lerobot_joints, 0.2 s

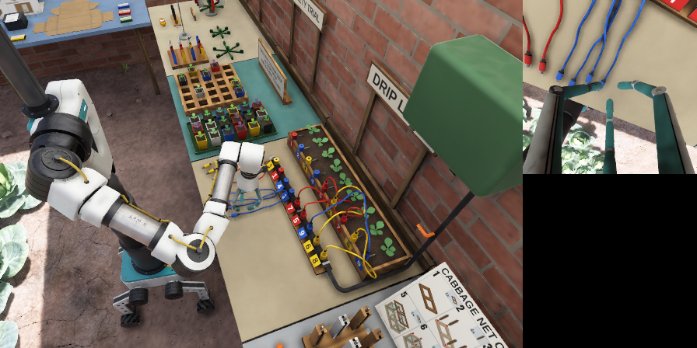R joints 57 33 -75 108 71 -97 159, 476 -78 89, -15 1 -99, 5 -100 -2, 35, tips 0 -24 200, 20 12 200, -21 12 199. Torso joints 427. Base. Camera 436 -760 1156, 10 61 -79, 98 -18 -1
{"j1.pos": 57.4, "j2.pos": 32.6, "j3.pos": -75.4, "j4.pos": 108.3, "j5.pos": 70.8, "j6.pos": -96.8, "j7.pos": 158.7, "grip.pos": 20, "thumb_x.pos": 0.0, "thumb_y.pos": -23.8, "thumb_z.pos": 199.7, "index_x.pos": 20.4, "index_y.pos": 12.1, "index_z.pos": 199.7, "middle_x.pos": -20.5, "middle_y.pos": 11.5, "middle_z.pos": 199.4, "t1.pos": 426.9, "forward.pos": 0.0, "left.pos": 0.0, "turn_left.pos": 0.0}

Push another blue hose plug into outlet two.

{"j1.pos": 55.5, "j2.pos": 30.0, "j3.pos": -77.1, "j4.pos": 103.6, "j5.pos": 72.3, "j6.pos": -96.7, "j7.pos": 158.6, "grip.pos": 20, "thumb_x.pos": 0.0, "thumb_y.pos": -23.6, "thumb_z.pos": 199.7, "index_x.pos": 20.3, "index_y.pos": 12.1, "index_z.pos": 199.7, "middle_x.pos": -20.5, "middle_y.pos": 11.5, "middle_z.pos": 199.5, "t1.pos": 426.8, "forward.pos": 0.1, "left.pos": -0.2, "turn_left.pos": 0.0}
